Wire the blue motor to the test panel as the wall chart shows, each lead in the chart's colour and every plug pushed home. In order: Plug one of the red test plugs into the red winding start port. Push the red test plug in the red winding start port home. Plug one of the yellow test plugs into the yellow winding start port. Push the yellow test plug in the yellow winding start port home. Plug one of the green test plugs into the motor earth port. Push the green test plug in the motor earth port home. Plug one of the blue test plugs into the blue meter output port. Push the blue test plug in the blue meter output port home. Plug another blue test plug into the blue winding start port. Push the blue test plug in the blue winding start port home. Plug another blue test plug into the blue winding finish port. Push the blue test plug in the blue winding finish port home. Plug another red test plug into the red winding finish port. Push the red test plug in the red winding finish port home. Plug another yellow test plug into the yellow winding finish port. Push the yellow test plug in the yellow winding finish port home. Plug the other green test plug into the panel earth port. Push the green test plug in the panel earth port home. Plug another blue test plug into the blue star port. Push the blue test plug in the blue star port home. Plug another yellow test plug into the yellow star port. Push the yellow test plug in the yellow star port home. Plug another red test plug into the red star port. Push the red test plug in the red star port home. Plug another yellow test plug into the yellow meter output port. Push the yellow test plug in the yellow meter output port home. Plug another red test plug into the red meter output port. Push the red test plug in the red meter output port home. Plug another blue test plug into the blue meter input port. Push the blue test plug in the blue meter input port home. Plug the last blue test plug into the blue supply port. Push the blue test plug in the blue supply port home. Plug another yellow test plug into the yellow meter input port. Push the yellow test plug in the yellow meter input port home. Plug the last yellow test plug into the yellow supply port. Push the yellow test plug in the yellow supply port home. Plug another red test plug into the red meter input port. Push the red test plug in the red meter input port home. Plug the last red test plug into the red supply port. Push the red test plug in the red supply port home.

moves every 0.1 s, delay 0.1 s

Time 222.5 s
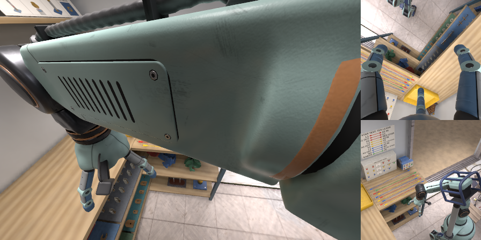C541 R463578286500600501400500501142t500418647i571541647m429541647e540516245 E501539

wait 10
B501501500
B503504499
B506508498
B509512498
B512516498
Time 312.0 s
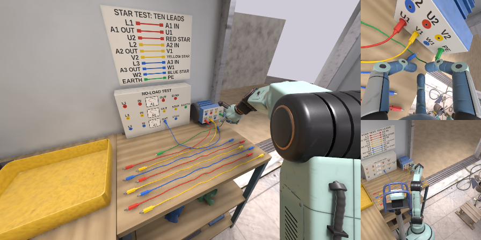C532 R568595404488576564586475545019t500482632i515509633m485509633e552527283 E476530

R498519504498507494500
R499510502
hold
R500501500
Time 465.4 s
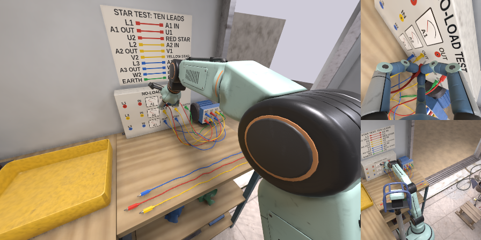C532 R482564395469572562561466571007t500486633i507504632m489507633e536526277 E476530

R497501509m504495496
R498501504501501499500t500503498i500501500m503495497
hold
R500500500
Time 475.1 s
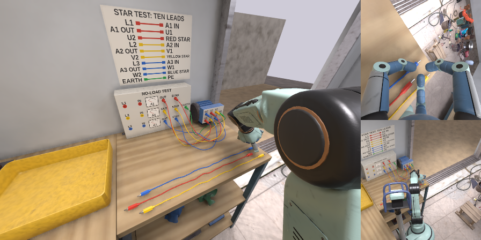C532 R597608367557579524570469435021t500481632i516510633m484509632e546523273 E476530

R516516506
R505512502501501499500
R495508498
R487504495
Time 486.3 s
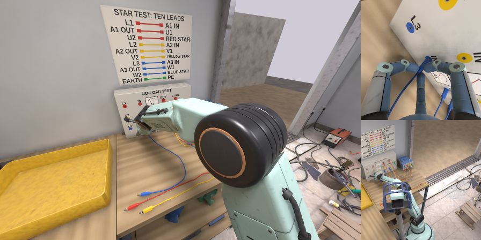C532 R451601390469566568565462566011t500486633i512507633m488507633e523533283 E476530

Rt500505500i496498500m505497500
Rt500505500i496497500m503499500
Rt500503498i496498498m504498497
R499501501t500508494i491495493m510494492
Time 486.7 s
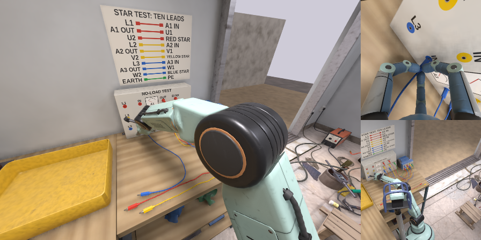C532 R451600390469566568565462566006t500489635i510506634m490506635e523533283 E476530

Rt500511491i486492489m515491488
Rt500512491i486492489m516491487
hold
R498500504i491495494
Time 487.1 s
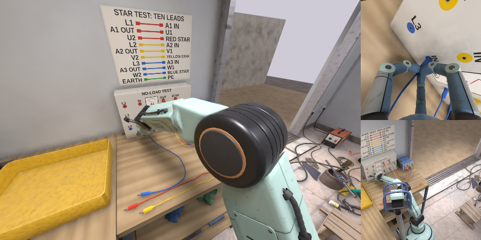C532 R451601390469566568565462566002t500489634i504503629m491506634e523533283 E476530

R497500507
R495500510
R495500512
R495500511
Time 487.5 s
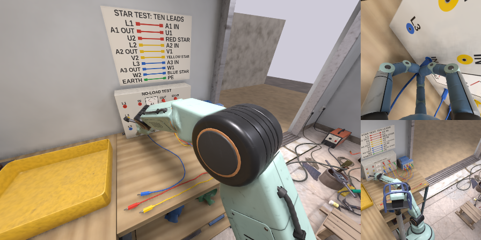C532 R450600391469566568565462566002t500489634i504502628m490505634e522534285 E476530

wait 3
R497501506t500511493i494497497m514493489
R498501505t500504496i501501501m507497494
R499501503t500496499i509505504m498502498
R500501500t500494500i511507505m495504499
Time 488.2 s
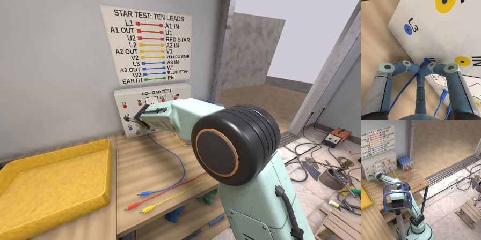C532 R450600392469566568565462566002t500489633i504502628m490505634e522534285 E476530

R501501497t500493500i513507506m494504500
R502500495t500496500i512507505
R504496492i504502501m498501500
R505493488500499499500
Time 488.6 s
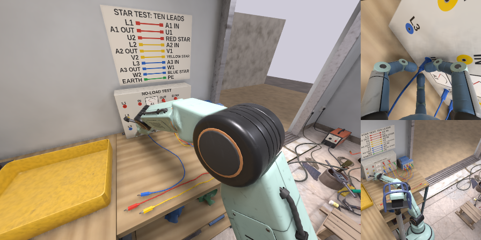C532 R450601390469566568565462566020t500482633i516509633m485509633e523533283 E476530

R507490481499495499500i498499499
R509488474498490499500
R512489467498485499500
R513493462498480499500
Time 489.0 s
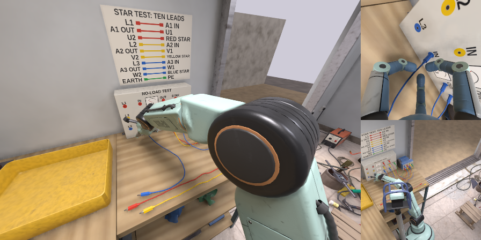C532 R453596382464567565559462571020t500482632i516509633m485509632e529528277 E476530

R513496459497478498500
R513497458497477498500
R512499457497476498500
R514502452497473497500
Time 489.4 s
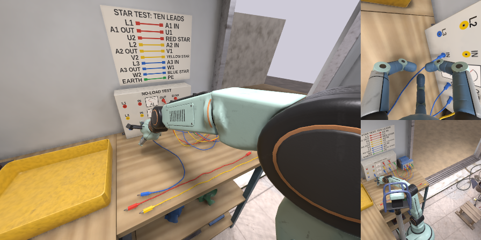C532 R459594364449570550534463587020t500482632i516509632m485509632e539521267 E476530

R515504449498472497500
R515506447498471497500
R516508447498471497500
R516511448498471496500
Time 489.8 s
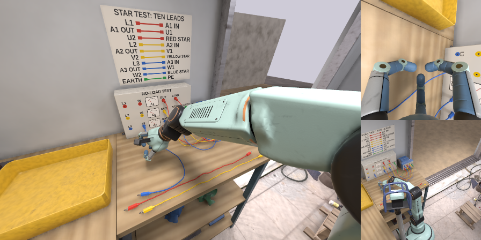C532 R465596342437574525495464593020t500482632i516509632m485509632e545518257 E476530

R515512449498471496500
R515512451498472496500
R514511457499475496500
R510508467499481497500
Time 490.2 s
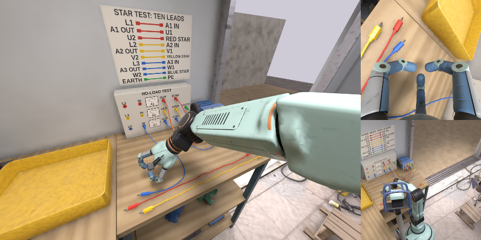C532 R472601319437577497456467583020t500482632i516509632m485509632e548517250 E476530

R506506479499487498500
R503503490499493499500
R501501497
hold
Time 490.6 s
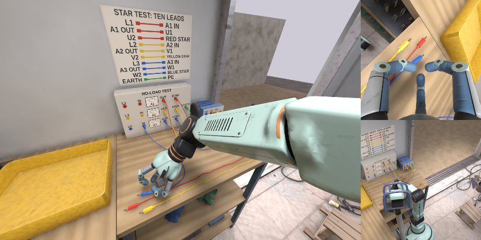C532 R475604309441579485439468573020t500482632i516509632m485509632e549517249 E476530

hold
R495506499
R491511497
R487516496
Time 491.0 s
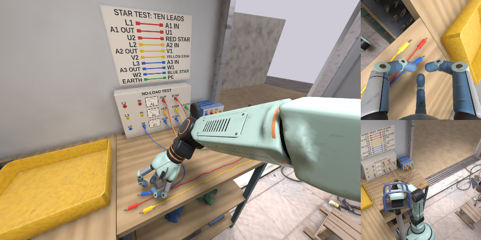C532 R474606308441579484439469572020t500482632i516509632m485509632e549517250 E476530

R486519496
R489518497
R494516498
R498511500
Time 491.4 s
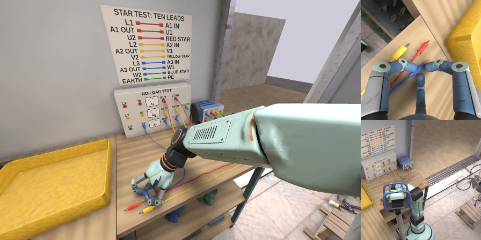C532 R469613307441579484438469572020t500482632i516509632m485509632e547517255 E476530

R499507500
hold
Rt500500501
hold
